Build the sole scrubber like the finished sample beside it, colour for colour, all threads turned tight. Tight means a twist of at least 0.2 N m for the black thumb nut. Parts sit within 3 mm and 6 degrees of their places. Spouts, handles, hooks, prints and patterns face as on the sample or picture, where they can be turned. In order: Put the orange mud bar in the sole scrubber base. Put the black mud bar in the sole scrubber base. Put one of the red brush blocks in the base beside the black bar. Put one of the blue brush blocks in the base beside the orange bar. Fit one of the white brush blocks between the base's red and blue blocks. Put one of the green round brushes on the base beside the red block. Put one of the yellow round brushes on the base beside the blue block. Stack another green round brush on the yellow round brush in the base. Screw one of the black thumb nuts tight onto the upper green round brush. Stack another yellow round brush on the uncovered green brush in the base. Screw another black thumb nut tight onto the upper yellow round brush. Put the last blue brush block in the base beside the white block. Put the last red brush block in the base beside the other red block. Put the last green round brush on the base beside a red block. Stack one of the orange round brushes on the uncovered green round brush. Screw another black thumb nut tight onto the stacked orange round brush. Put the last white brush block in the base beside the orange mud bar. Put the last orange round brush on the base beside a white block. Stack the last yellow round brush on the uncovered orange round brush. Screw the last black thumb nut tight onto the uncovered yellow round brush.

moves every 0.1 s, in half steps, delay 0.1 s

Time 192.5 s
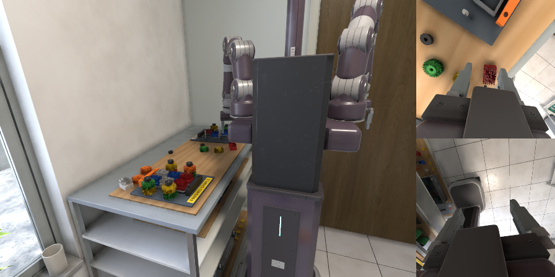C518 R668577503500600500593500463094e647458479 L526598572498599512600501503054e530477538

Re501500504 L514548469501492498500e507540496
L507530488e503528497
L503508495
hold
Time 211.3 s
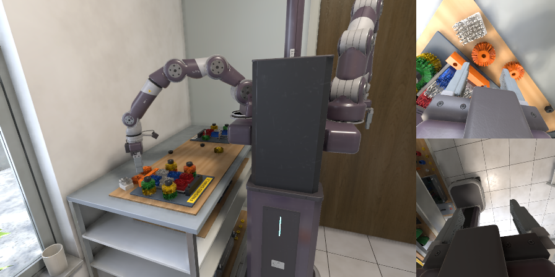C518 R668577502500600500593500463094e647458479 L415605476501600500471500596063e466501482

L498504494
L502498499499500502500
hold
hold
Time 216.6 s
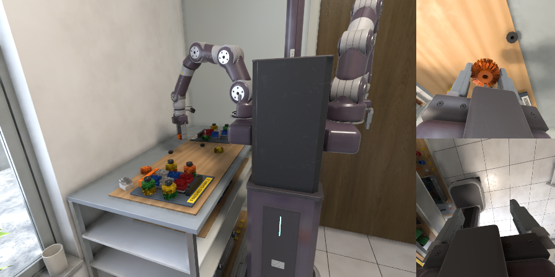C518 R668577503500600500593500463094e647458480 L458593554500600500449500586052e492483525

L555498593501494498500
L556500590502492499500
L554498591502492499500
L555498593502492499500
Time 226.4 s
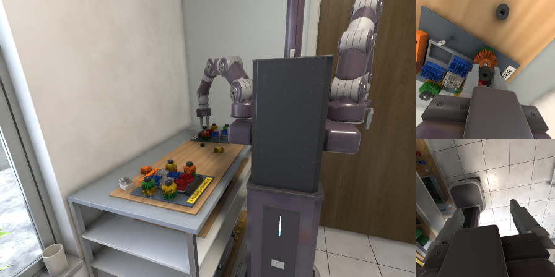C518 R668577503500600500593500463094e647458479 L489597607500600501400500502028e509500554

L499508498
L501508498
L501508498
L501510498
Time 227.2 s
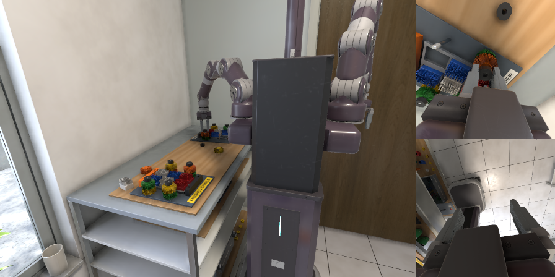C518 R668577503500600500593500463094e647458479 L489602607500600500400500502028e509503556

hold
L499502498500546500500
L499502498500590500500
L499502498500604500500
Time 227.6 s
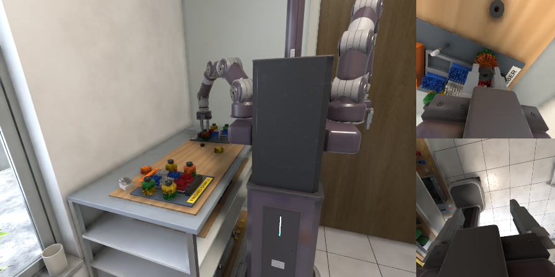C518 R668577503500600500593500463094e647458480 L489602607500600500403500526028e509503556

L499502498500606500500
L499502498500606500500
L499502496500606500500
L499502496502608499500
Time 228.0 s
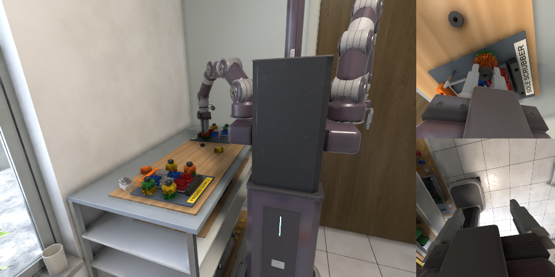C518 R668577503500600500593500463094e647458480 L488602607500600500451500587028e509503556

L499502496500606500500
L499502496500606500500
L499502496500608500500
L499502496500608500500
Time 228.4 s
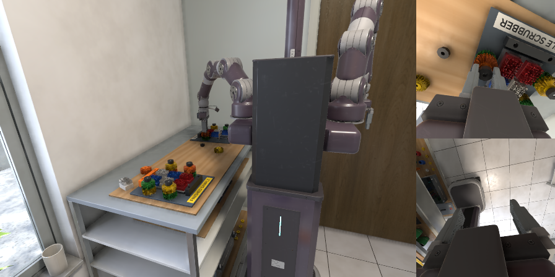C518 R668577503500600500593500463094e647458479 L488602608500600500530500595028e509503556

L499502496499606498500
L499502496499606498500
L499502496499606498500
L499502496499606498500
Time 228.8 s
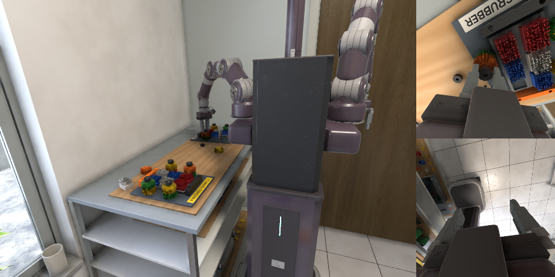C518 R668577503500600500593500463094e647458479 L489602608500600501590500544028e509503556

L499502496499608498500
L499502496499608498500
L499502496499606498500
L497502497499606498500
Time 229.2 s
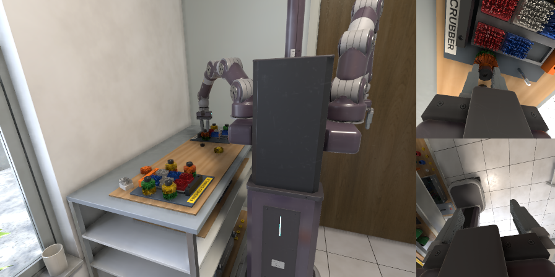C518 R668577503500600500593500463094e647458479 L489602608500600501594500465028e509503556

Re501500502 L497502497499608498500e499512498
L498502499499606498500
L498502499499606498500
L498502499500606500500
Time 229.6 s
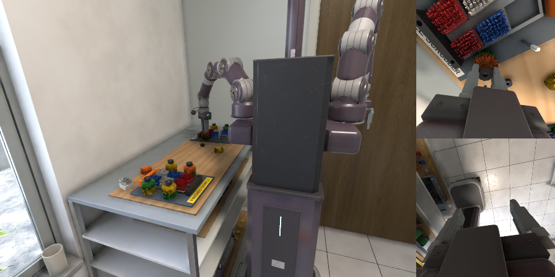C518 R668577503500600500593500463094e647458480 L489602608500600501539501408028e509504555

L498502499500606500500
L498502499500608500500
L498502499500608500500
L499502498500606500500
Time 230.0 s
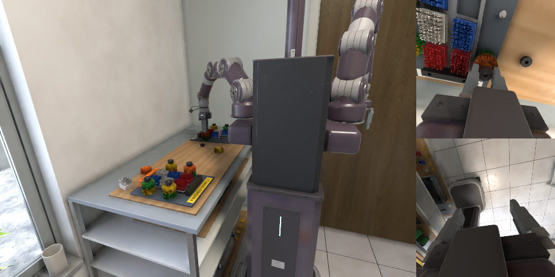C518 R668577503500600500593500463094e647458480 L489602607500600501460501408028e509504555

L499502498500598500500
L499502498500562500500
L499502498500522500500
hold
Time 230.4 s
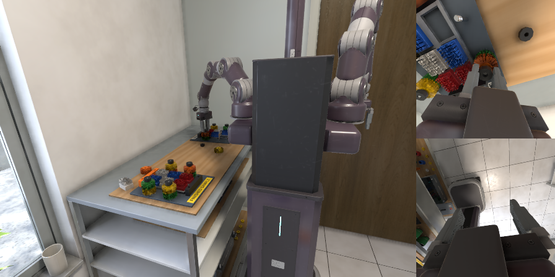C518 R668577503500600500593500463094e647458480 L489602607500600501417500444028e509504555

L499502498500502500500
hold
hold
L499502498500500500510
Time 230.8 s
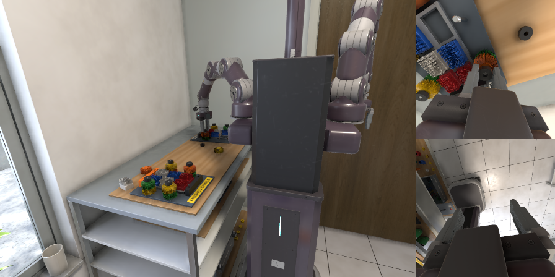C518 R668577503500600500593500463094e647458480 L489602607500600501416500445028e509504555

L499502498500500500509
hold
hold
L501496498500492500500
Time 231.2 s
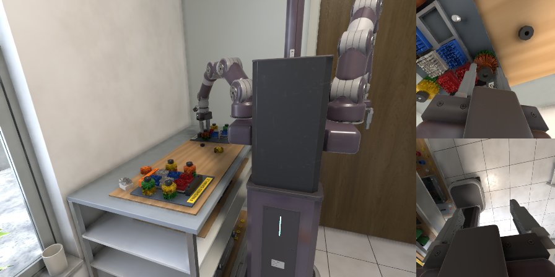C518 R668577503500600500593500463094e647458480 L489603607500600500416500445037e509504555

L501498498500456500500
L501498498500418500500
L499498498500402500500
L499496498500398500500
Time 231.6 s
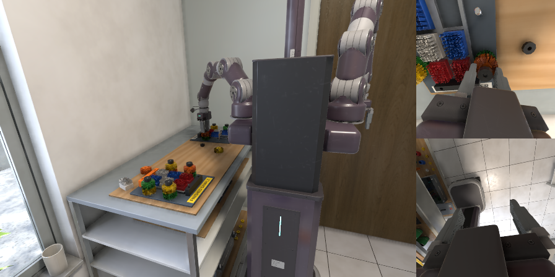C518 R668577503500600500593500463094e647458480 L489603607501600500447501415037e509504555

L501496498500398500500
L501496498498398501500
L501498498498398501500
L501498498500398500500
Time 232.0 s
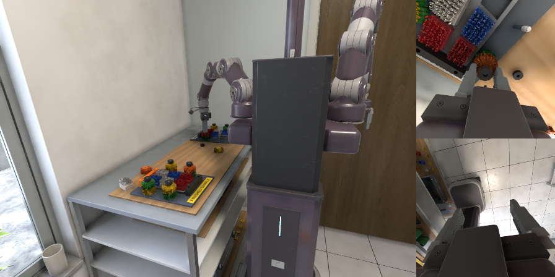C518 R668577503500600500593500463094e647458480 L489602607501600500522500402037e509504555

L499498498500398500500
L499498498500398500500
L501498498500398500500
L501496498500398500500
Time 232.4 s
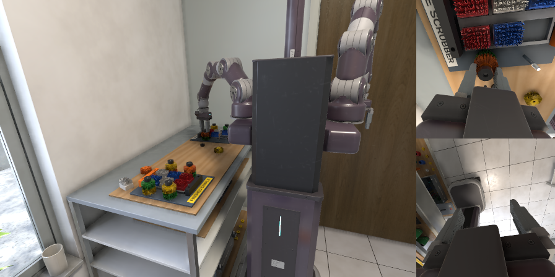C518 R668577503500600500593500463094e647458480 L489602608501600501585500447037e509504555

L501496498498398501500
L501498498498398501500
L499498498500398500500
L499496498500398500500
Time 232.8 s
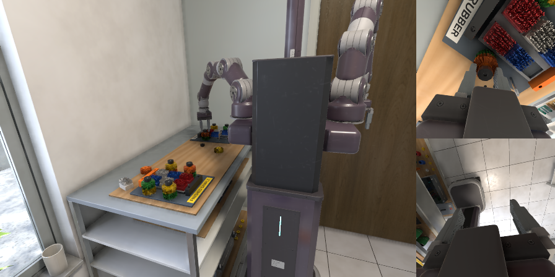C518 R668577503500600500593500463094e647458480 L489602607500600500597500522037e509504556

L501496498500398500500
L501498498501396502500
L501498498501398502500
L501496498500398500500
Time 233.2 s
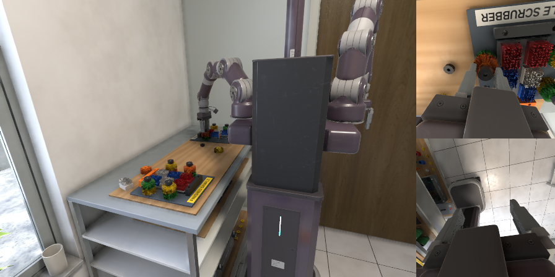C518 R668577503500600500593500463094e647458480 L489602607500600500553500585037e509504556

L499496498500398500500
L499498498500398500500
L499498498500398500500
L501496498500398500500
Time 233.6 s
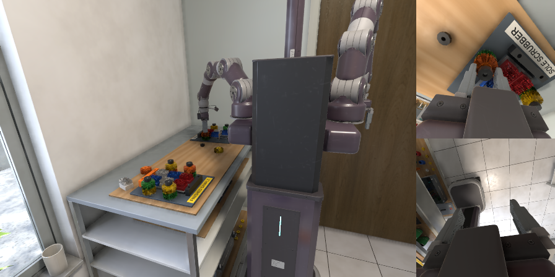C518 R668577503500600500593500463094e647458480 L489602607500600500477500597037e509504556

L501496498500398500500
L501498498501398502500
L501498496501398502500
L501498498500398500500
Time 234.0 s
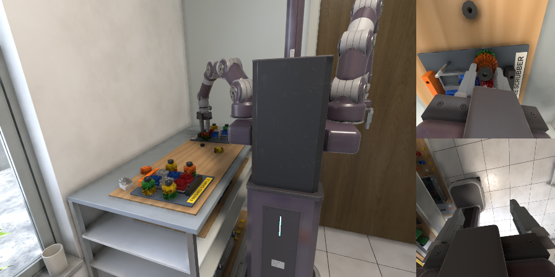C518 R668577503500600500593500463094e647458480 L489602607500600500410500544037e509503556

L499496498500398500500
L499496498500406500500
L501498498500442500500
L501498498
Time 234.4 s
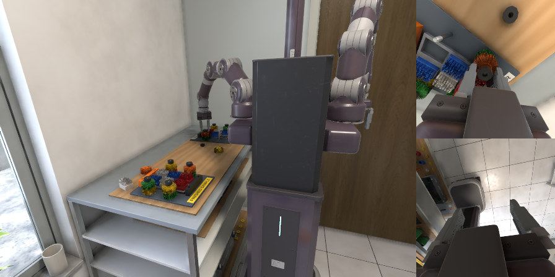C518 R668577503500600500593500463094e647458480 L488602607501600500401501484037e509503556

L501498498501498502500
L499498498501500502463
hold
hold
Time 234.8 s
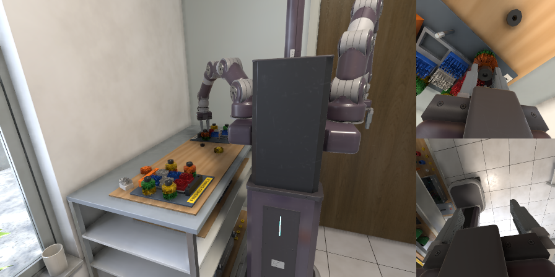C518 R668577503500600500593500463094e647458480 L489602607500600500402500480027e509503556

hold
L499496498500508500500
L499496498500544500500
L499496498500582500500
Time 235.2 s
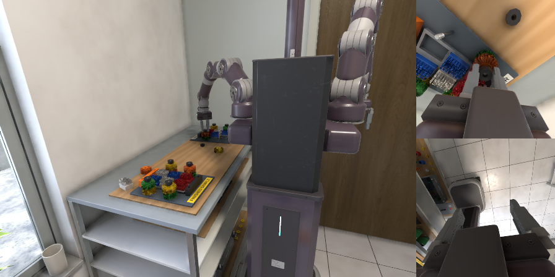C518 R668577503500600500593500463094e647458480 L489602607500600500401500487027e509503556

L499498498502598499500
L499498498502602499500
L499498498500602500500
L501498498499602498500
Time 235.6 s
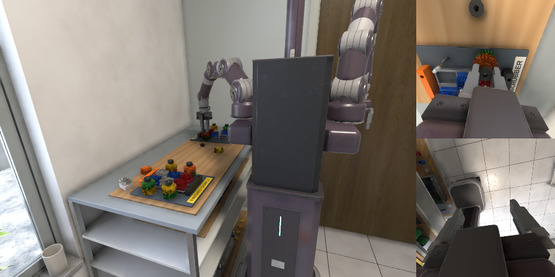C518 R668577503500600500593500463094e647458480 L488602607500600500419500558027e509503556

L501498498499602498500
L501498498499602498500
L501498498499602498500
L501498498499602498500
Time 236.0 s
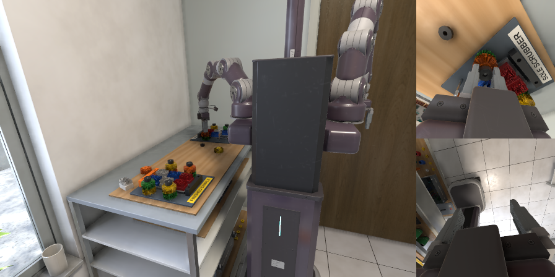C518 R668577503500600500593500463094e647458480 L488602607500600501483499599027e509503556

L501498496499602498500
L501498496499602498500
L501498496500602500500
L501498496500602500500
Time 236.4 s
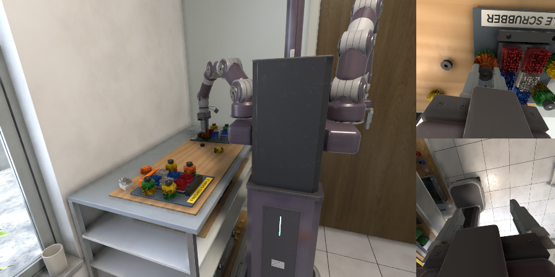C518 R668577503500600500593500463094e647458480 L488602608500600501558499581027e509503556

L501498496499602498500
L501498496500602500500
L501498496500602500500
L501498496500602500500
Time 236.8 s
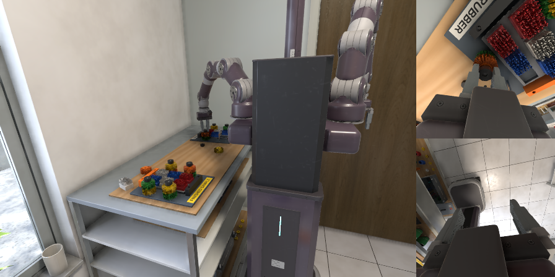C518 R668577503500600500593500463094e647458480 L489602608500600501599500516027e509503556

L501498496500604500500
L499498496500602500500
L499498496500602500500
Re501500504 L499498496500602500500e501510498
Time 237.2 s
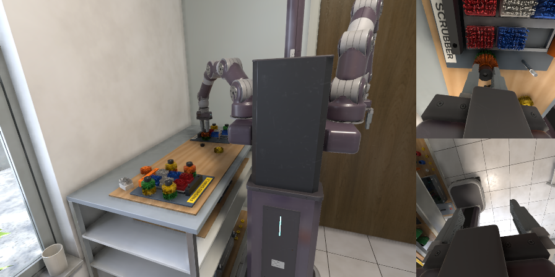C518 R668577503500600500593500463094e647458479 L489602608500600501581500442027e509503556

L499498496500602500500
L499498496500602500500
L499498496500602500500
L499498496500602500500
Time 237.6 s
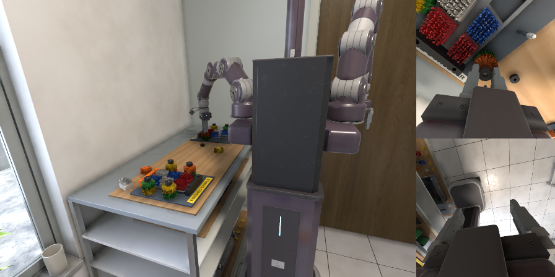C518 R668577503500600500593500463094e647458480 L489602608500600501516500401027e509504555

L499498496500602500500
L499498496500604500500
L499498496500602500500
L499498496500594500500
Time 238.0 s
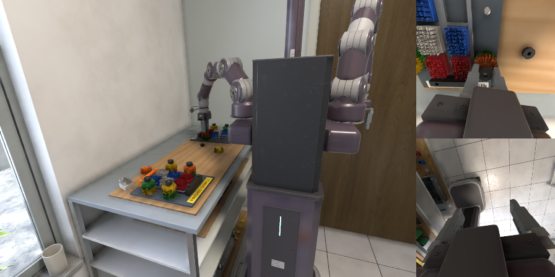C518 R668577503500600500593500463094e647458480 L489602607500600500441500419027e509504555

L499498498500558500500
L499498498500520500500
hold
hold
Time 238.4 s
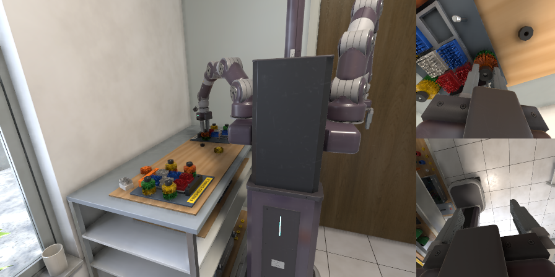C518 R668577503500600500593500463094e647458480 L489602607500600500417500445027e509504555

L499498498500500500510
hold
hold
hold
L501498498500492500500
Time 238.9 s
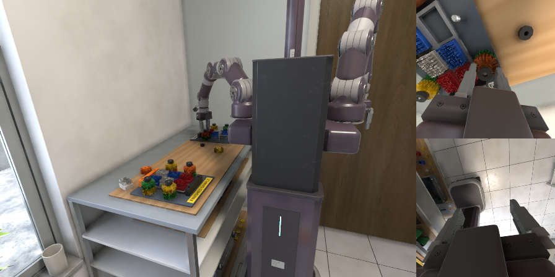C518 R668577503500600500593500463094e647458480 L488602607500600500416500445037e509504555

L501498498500456500500
L501496498500418500500
L499496498500402500500
L499498498500398500500
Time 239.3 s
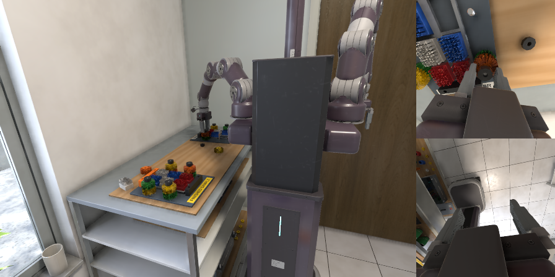C518 R668577503500600500593500463094e647458480 L489602607500600500439500421037e509504555

L501498498500398500500
L501498498500398500500
L501496498500398500500
L501496498498398501500
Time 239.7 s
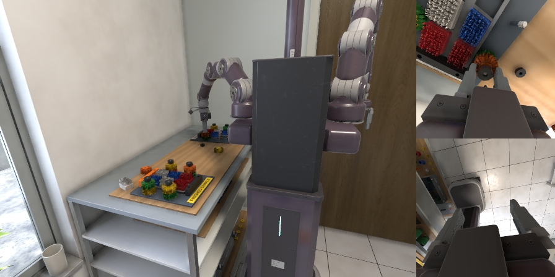C518 R668577503500600500593500463094e647458480 L489602607501600501513500401037e509504555

L499498498498398501500
L499498498500398500500
L501498498500398500500
L501498498500398500500
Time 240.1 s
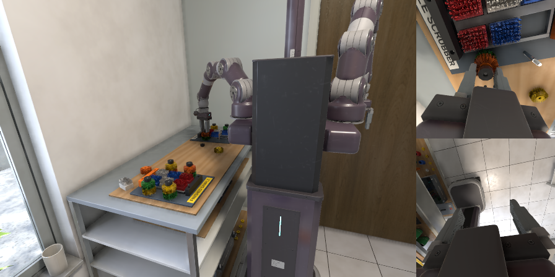C518 R668577503500600500593500463094e647458480 L488602608501600500579500439037e509504555

L501498498500398500500
L501496498500398500500
L501496498498398501500
L499498498498398501500
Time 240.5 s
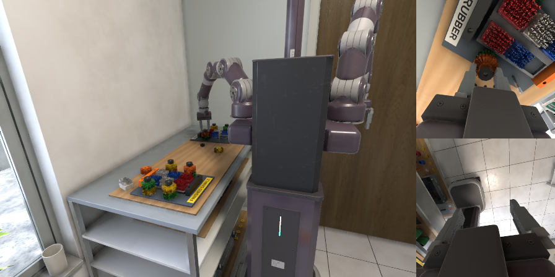C518 R668577503500600500593500463094e647458480 L489602607501600501599499513037e509504555

L499498498500398500500
L501496498500398500500
L501496498500398500500
L501498498501398502500
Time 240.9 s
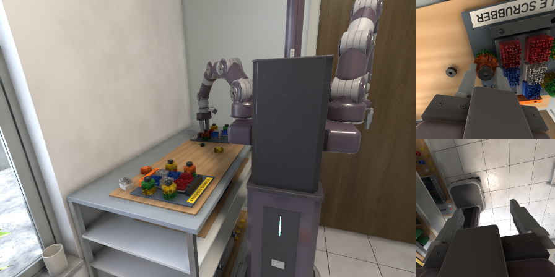C518 R668577503500600500593500463094e647458480 L489602607501600500561500579037e509504556

L499498498501398502500
L499498498500398500500
L501498498500400500500
L501496498500398500500
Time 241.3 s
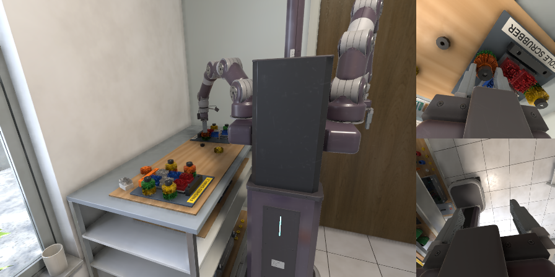C518 R668577503500600500593500463094e647458480 L488602607500600500487500599037e509504556

L501496498500398500500
L499498498500398500500
L499498498501398502500
L501498498501398502500
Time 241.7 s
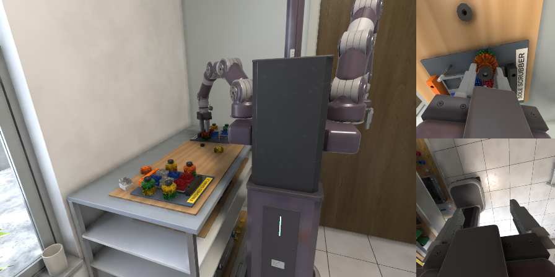C518 R668577503500600500593500463094e647458480 L488602607501600500421500561037e509504556

L501498498500398500500
L501496498500406500500
L501496498500442500500
L501498498500480500500
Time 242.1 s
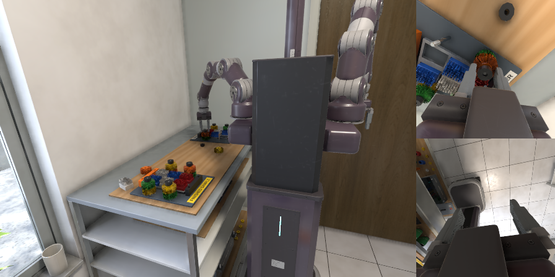C518 R668577503500600500593500463094e647458480 L488602607500600500401500489037e509504556

hold
L499498498500500500463
hold
hold
